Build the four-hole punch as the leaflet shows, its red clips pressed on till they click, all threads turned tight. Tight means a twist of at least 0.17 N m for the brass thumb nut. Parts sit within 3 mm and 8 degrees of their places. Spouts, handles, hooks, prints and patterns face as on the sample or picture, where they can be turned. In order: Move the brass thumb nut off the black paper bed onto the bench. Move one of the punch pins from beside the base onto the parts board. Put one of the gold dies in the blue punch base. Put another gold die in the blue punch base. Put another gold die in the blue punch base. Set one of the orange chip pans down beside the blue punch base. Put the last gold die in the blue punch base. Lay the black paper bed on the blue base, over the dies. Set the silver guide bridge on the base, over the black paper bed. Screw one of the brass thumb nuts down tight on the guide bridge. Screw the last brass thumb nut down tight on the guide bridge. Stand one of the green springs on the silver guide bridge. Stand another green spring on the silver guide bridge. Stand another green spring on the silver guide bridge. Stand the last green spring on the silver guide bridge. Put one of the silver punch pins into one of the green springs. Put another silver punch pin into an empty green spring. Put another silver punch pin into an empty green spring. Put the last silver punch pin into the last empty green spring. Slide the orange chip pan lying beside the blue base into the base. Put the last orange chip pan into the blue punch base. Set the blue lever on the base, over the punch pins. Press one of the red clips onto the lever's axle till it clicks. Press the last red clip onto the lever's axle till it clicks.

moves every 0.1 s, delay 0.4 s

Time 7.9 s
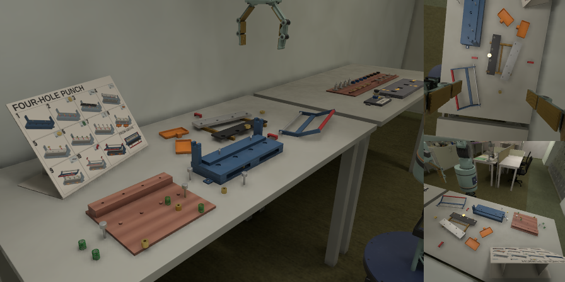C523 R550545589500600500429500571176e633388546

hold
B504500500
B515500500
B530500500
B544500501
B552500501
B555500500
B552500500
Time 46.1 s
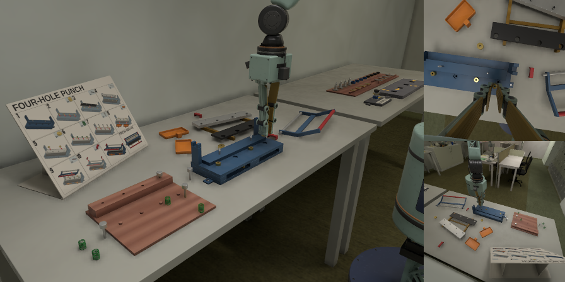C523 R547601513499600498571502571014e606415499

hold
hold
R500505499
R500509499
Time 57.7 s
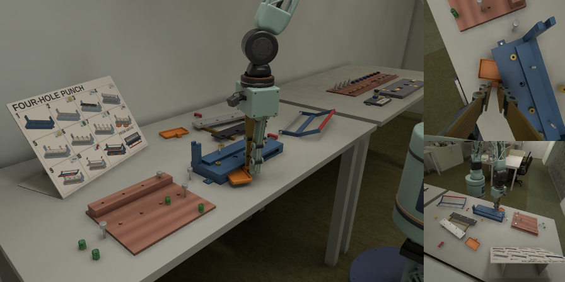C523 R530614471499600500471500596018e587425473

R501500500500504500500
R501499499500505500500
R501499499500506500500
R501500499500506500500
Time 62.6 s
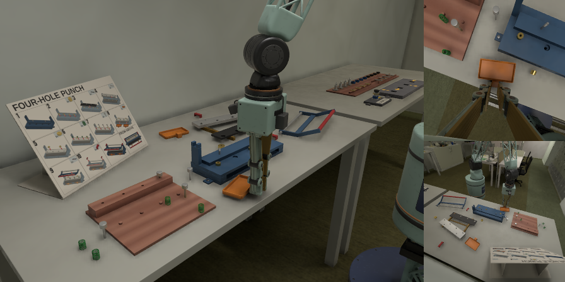C523 R531615443500600500558500582018e587428455

R500501500500500500500
hold
hold
hold
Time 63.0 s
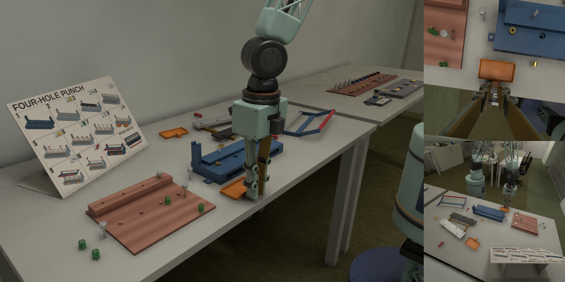C523 R529616441499600499571501571018e586429454

R501500500500500500510
R501500500500500500509
R500500500
hold
hold
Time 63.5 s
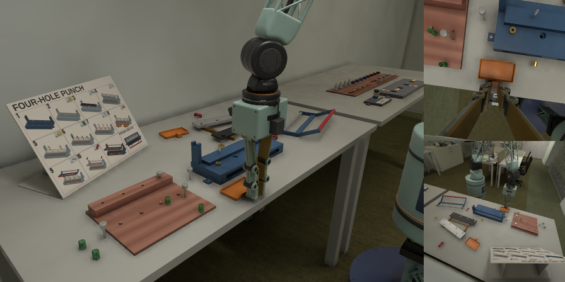C523 R529616441500600500570500571018e586429454

hold
R500497500
R500493500
R500489501
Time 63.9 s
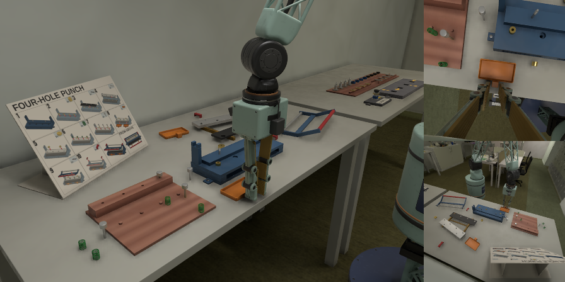C523 R529616441500600500570500571027e586429454

R500487502
R502485510
R504483522500501500500
R505485537500501500503
R506489549
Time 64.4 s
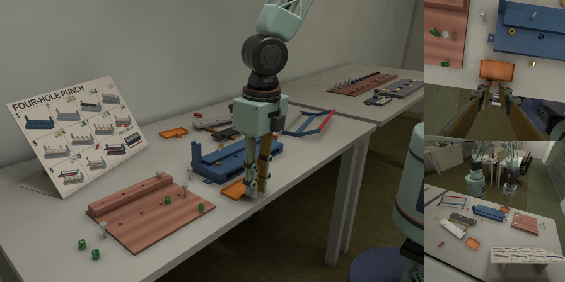C523 R529613441500600500570500571027e589426455

R507496553500501499500
R507499551
R505503540
R504506527
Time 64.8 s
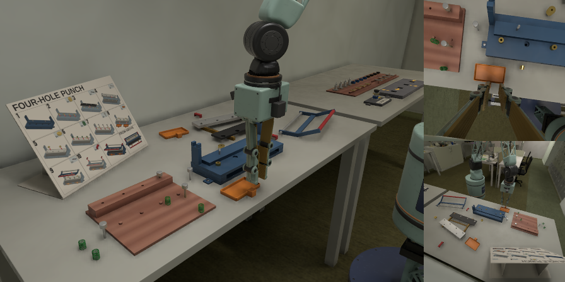C523 R531606455499600499571501571027e594421464

R502509514
R501510505
R500508501
hold
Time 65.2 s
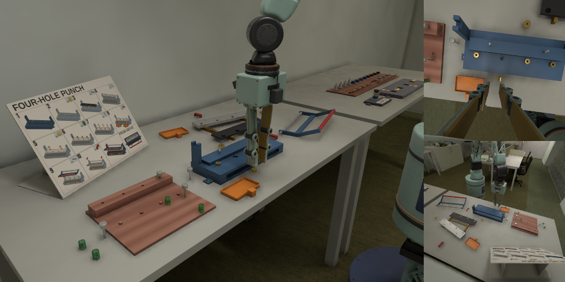C523 R534607472500600498571502570030e594421475

hold
hold
R500504499501501500500
R501509499
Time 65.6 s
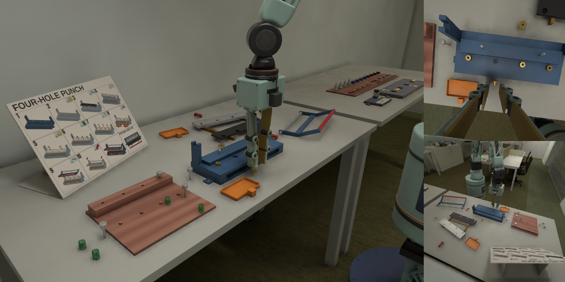C523 R534610474500600499571501570030e591422475

R501513499500501500500
R501514500
R500513499
R500510500
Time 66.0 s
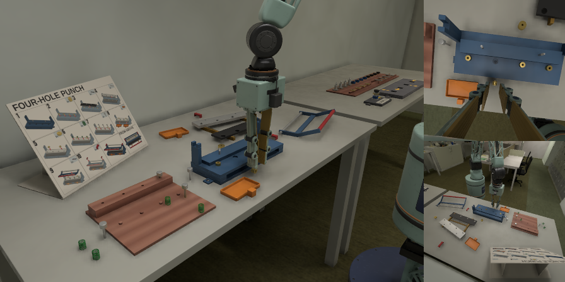C523 R534611474500600500572500569030e590423475

R500505500
R500502500
hold
R500500500500500500480
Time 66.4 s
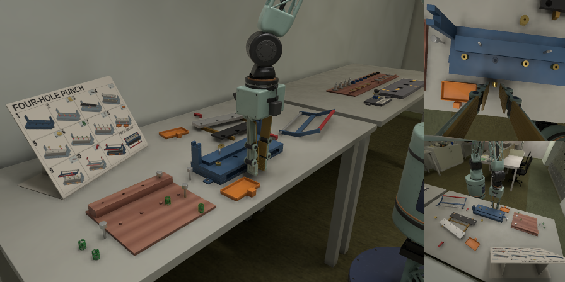C523 R534617473500600500572500569030e586426475

hold
hold
hold
hold
